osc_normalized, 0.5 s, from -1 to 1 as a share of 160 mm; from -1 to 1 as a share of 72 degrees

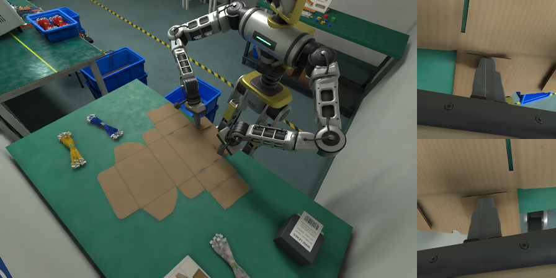R 368 -63 21, 0 34 -94, 0 -94 -34, 0. L 369 121 20, 0 -34 -94, 0 -94 34, 0. Base. Camera 806 457 787, -44 -43 -79, -78 62 9

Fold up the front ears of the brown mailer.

[0.004, -0.188, 0.299, -0.161, 0.002, -0.001, 1.00, -0.001, 0.184, 0.304, 0.164, -0.002, 0.000, 1.00, 0.000, 0.000, 0.000]
